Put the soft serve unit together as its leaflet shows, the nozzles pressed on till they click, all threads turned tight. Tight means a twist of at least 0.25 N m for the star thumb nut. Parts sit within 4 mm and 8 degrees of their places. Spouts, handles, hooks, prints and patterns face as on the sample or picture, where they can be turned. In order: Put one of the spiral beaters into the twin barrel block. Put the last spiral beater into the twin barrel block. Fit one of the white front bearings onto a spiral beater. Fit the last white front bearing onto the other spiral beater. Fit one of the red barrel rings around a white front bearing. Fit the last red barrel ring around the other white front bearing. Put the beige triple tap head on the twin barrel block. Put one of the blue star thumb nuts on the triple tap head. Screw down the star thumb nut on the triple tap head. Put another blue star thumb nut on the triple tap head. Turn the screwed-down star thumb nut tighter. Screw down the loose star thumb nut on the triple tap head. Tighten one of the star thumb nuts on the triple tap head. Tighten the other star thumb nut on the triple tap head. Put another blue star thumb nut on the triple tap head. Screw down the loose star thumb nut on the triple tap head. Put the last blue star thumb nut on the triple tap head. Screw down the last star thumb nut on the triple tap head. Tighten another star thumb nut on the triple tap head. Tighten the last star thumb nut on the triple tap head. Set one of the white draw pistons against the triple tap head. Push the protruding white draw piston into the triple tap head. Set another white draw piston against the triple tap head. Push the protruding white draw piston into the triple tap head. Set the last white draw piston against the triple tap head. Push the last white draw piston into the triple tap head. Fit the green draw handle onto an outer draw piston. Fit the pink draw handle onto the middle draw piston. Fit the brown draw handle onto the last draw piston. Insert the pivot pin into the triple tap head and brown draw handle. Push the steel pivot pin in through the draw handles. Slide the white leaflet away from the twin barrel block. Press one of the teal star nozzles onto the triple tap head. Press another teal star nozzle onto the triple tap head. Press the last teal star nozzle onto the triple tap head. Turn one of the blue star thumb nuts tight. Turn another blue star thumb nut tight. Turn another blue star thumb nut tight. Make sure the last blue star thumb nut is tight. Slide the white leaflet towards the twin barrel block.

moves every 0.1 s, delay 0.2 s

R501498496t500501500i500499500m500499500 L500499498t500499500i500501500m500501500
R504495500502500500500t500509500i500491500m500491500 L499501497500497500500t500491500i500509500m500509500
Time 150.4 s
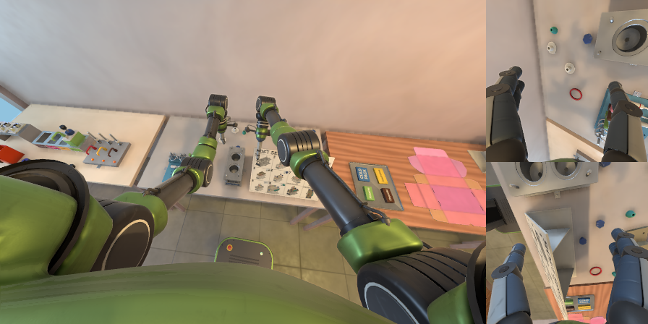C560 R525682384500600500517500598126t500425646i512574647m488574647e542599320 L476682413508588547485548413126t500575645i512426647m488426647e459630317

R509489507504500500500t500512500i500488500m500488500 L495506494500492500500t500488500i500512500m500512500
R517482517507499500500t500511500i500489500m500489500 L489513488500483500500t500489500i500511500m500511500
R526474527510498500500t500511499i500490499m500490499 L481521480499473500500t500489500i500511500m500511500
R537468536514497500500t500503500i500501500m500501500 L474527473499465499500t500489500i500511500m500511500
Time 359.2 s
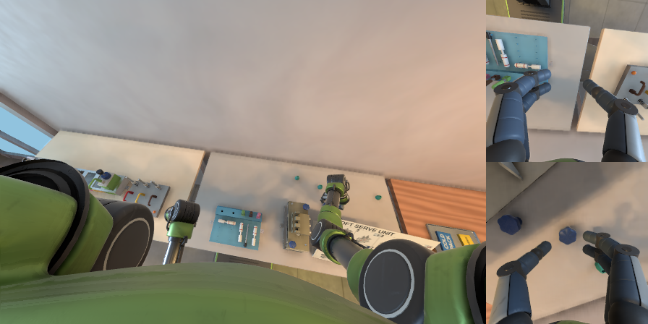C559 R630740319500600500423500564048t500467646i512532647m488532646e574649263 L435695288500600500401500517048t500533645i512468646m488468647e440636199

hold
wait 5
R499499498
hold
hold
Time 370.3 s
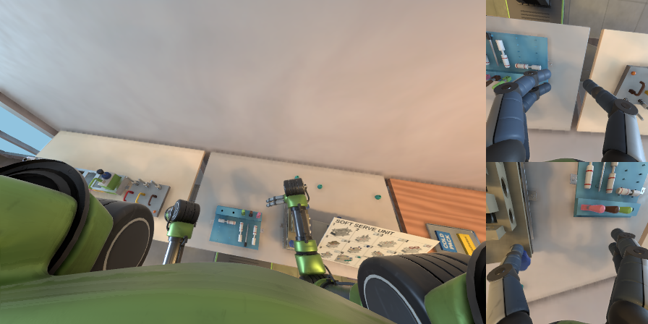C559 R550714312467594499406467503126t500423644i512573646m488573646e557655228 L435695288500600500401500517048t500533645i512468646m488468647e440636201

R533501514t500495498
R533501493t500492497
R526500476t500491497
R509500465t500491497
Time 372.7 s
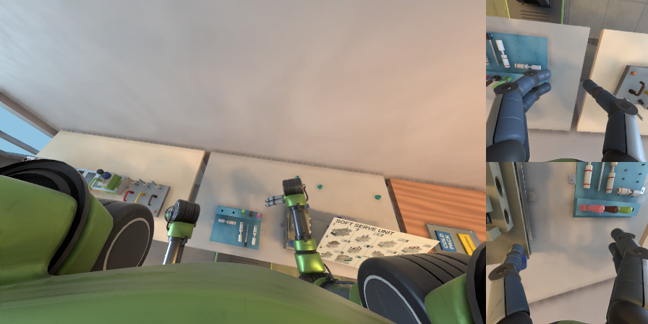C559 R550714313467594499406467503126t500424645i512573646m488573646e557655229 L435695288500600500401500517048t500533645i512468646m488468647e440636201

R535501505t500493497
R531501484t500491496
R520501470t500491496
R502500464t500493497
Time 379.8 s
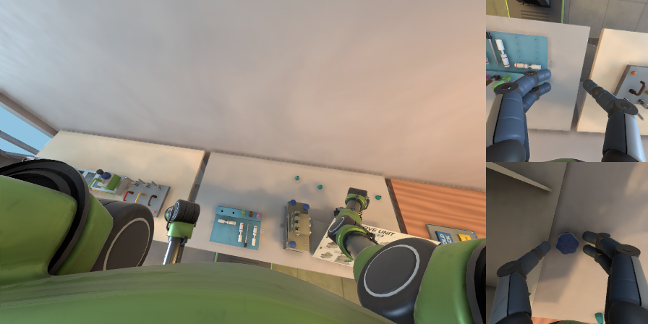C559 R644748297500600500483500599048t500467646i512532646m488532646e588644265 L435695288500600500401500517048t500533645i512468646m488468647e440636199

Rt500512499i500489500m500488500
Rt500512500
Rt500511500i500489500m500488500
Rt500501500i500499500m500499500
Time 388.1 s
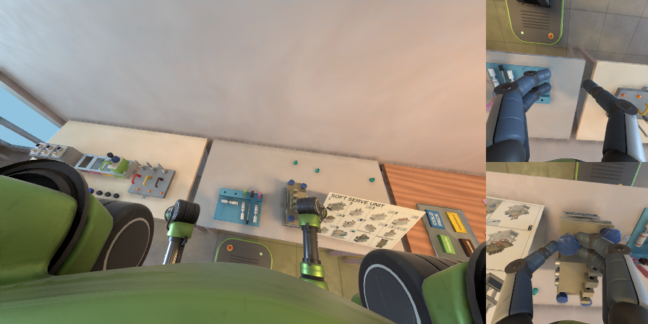C559 R583716294500600500400500500025t500478645i512521646m488520646e552651209 L435695288500600500401500517048t500533645i512468646m488468647e440636199

R501510501
R501510500
R501510500
hold
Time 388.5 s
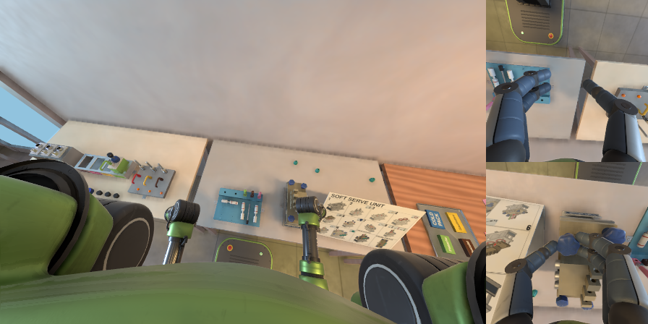C559 R583718295500600499400500500025t500478645i512521646m488520646e553651211 L435695288500600500401500517048t500533645i512468646m488468647e440636199

hold
hold
hold
R501500500
hold
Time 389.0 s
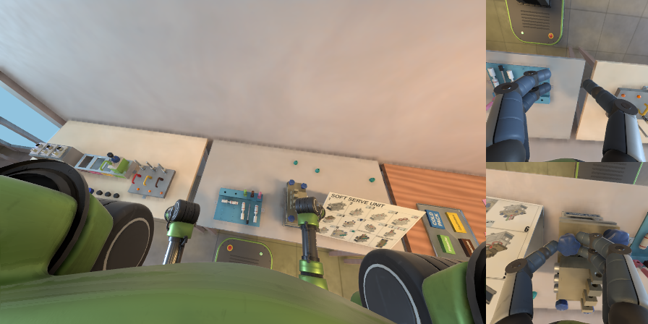C559 R584720295500600499400500500025t500479645i512522646m488521646e553651211 L435695288500600500401500517048t500533645i512468646m488468647e440636200

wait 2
R501501500t500506498i500494498m500495499
Rt500501500i500499500m500499500
Rt500499500i500501500m500501500
Rt500497500i500502500m500502500
R500501500500500501500t500496500i500503500m500503500
R499500500500500502500t500492500i500506500m500506500
R497498500500500503500t500485500i500516500m500516500
R496497500500500504500t500479500i500522500m500522500
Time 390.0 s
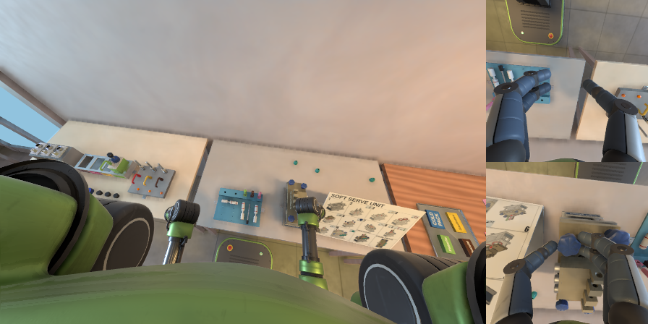C559 R584720295499600499400499500031t500476645i512525646m488524646e553651211 L435695288500600500401500517048t500533645i512468646m488468647e440636199

R495496500500500505500t500474500i500526500m500526500
R494495500500500506500t500472500i500527500m500528500
R493494500500500507500t500473500i500528500m500524500
R491494500500500509500t500480500m500525499
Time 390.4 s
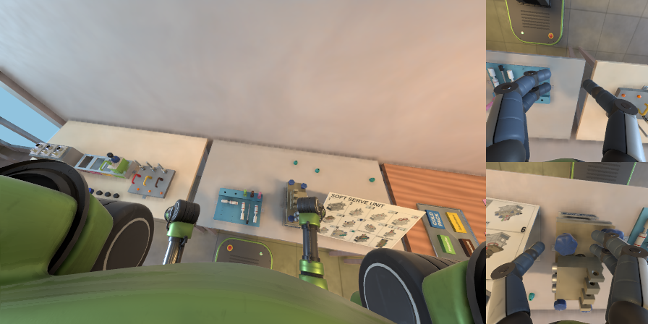C559 R582719295495600499400495500078t500452646i512547647m488547647e552651211 L435695288500600500401500517048t500533645i512468646m488468647e440636199

R487492500501500510500t500487499i500528497m500529497
R484490500501500511500i500536492m500534494
R481488500501500512500i500543487m500542488
R480489499500500513500i500549483m500547484
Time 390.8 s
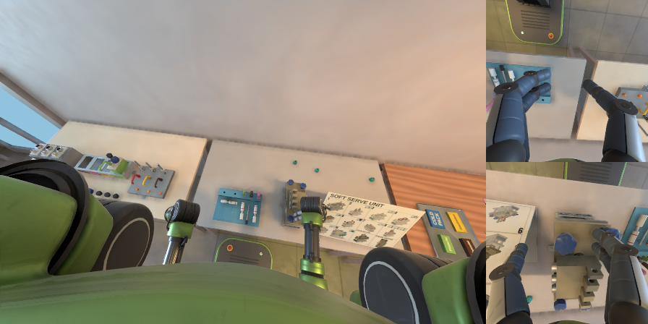C559 R580718294488599499401488500101t500428646i512546652m488546652e549651211 L434695288500600500401500517048t500533645i512468646m488468647e438636199

R479492499500500513500i500553479m500547483
R486492500500500511500i500506496m500502498
R492494500500500510500i500485506m500487506
R494495500500500509500i500482508m500483508
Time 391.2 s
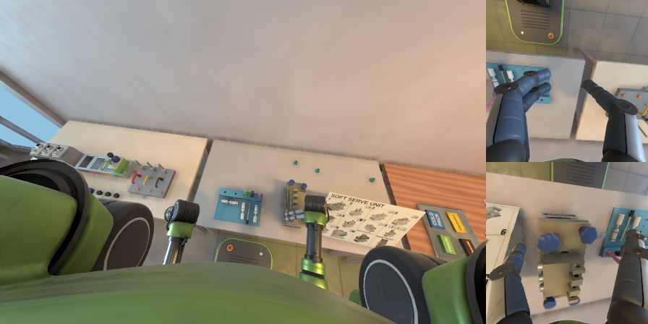C559 R576715295476597500403476499126t500426645i512593637m488591638e551651212 L435695288500600500401500517048t500533645i512468646m488468647e441636200

R497497500500500507500m500490504
hold
Ri500499500
hold
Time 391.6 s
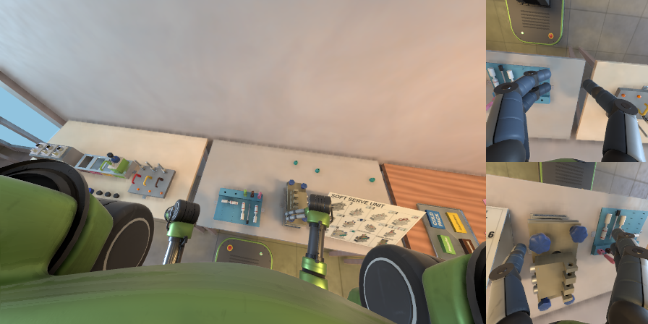C559 R573713295467594500406467499126t500426645i512573646m488575646e549652212 L435695288500600500401500517048t500533645i512468646m488468647e439636199

R499499500
hold
R496500494
R489500484
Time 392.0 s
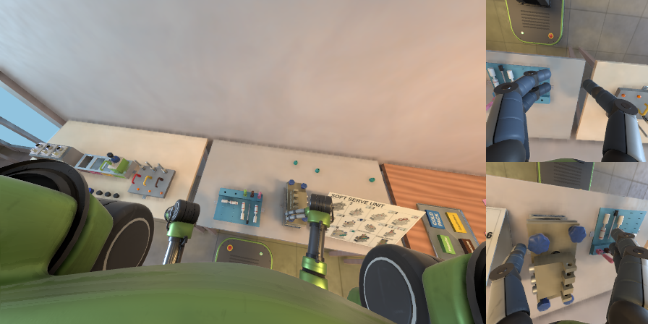C559 R573713295466594500406466499126t500426645i512573646m488574646e549652213 L435695288500600500401500517048t500533645i512468646m488468647e440636199

R479500480
R470500484
R467500498t500502501
R470500515t500505503
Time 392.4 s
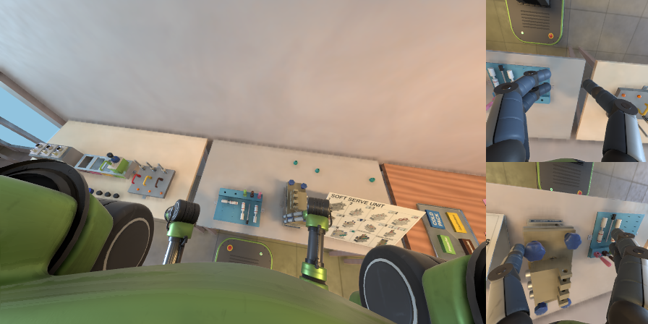C559 R569713290466594500406466500126t500423644i512573646m488574646e548650209 L435695288500600500401500517048t500533645i512468646m488468647e440636199

R481500529t500508504
R496500538t500507503
R513501539
R528501524
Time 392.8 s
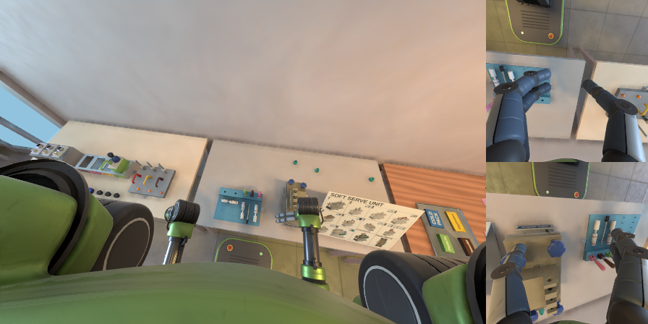C559 R561713294467594500406467503126t500430647i512573646m488574646e553650209 L435695289500600501401500517048t500533645i512468646m488468647e440636202

R533501504t500494498
R529500484t500493497
R516500471t500493497
R499500465t500494498
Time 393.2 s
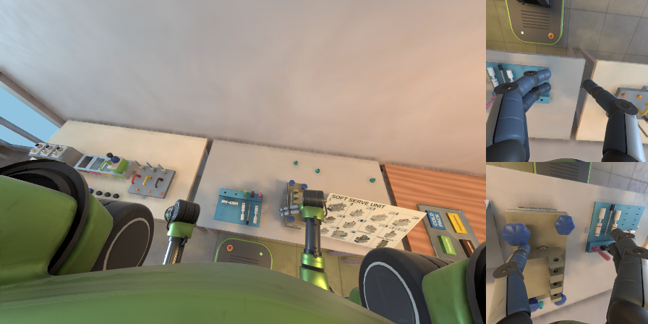C560 R569714298466594500406466500126t500431647i512573646m488574646e552652214 L435695287500600500401500517048t500533645i512468646m488468647e440636198

R483500471
R471500484
R469500501t500504502
R473500519t500507503
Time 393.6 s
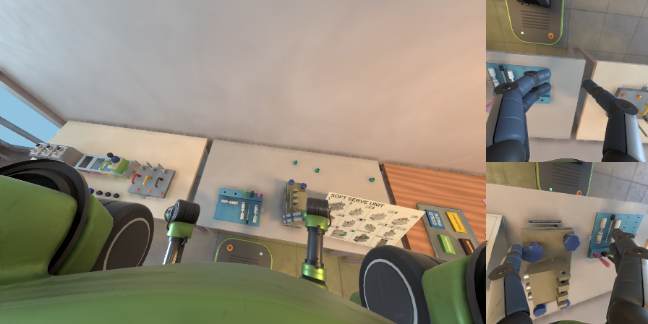C559 R568714291466594500406466499126t500420643i512573646m488574646e549650209 L435695288500600500401500517048t500533645i512468646m488468647e440636200

R485500532t500509504
R501500540t500507502
R517501537t500501500
R530501519t500496498
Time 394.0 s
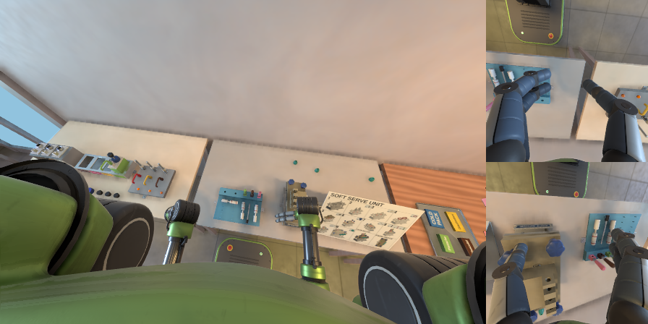C559 R561714295467594500406467503125t500431648i512573646m488574646e554651209 L435695289500600501401500517048t500533645i512468646m488468647e440636201

R533500499t500493498
R527500480t500492497
R513500469t500492497
R495500465
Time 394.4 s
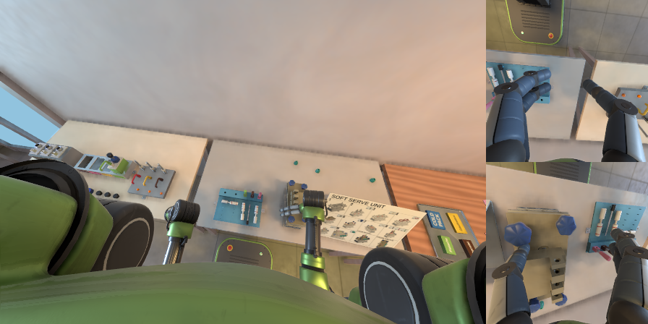C560 R569714298466594500406466500126t500430647i512573646m488574646e552652214 L435695287500600500401500517048t500533645i512468646m488468647e440636198

R480500474
R470500488
R470500506t500504502
R475500523t500507503
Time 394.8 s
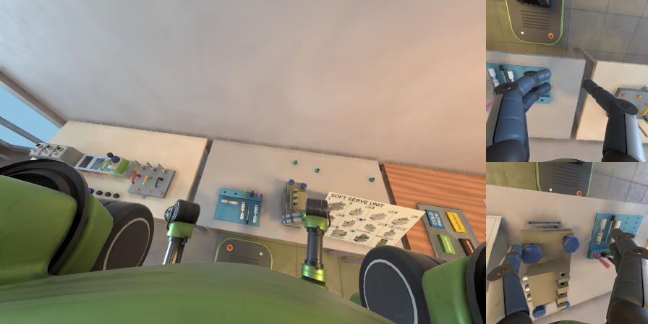C559 R568714290466594500406466499126t500420643i512573646m488574646e549650208 L435695288500600500401500517048t500533645i512468646m488468647e440636200

R489500534t500508504
R505500540t500506503
R521501533
R532501515t500494498
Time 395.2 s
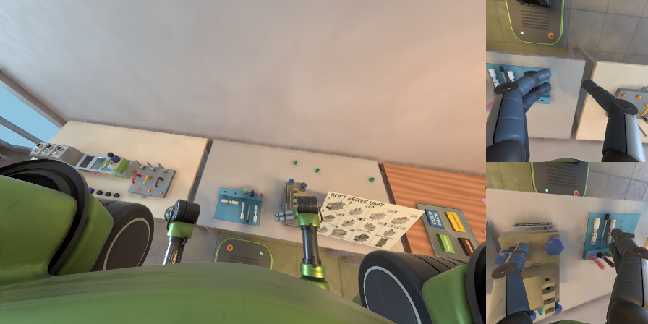C559 R561714296466594500406467502125t500431648i512573646m488574646e554651210 L435695289500600501401500517048t500533645i512468646m488468647e440636201

R532500495t500492497
R525500477t500492497
R509499467t500493497
R492500466
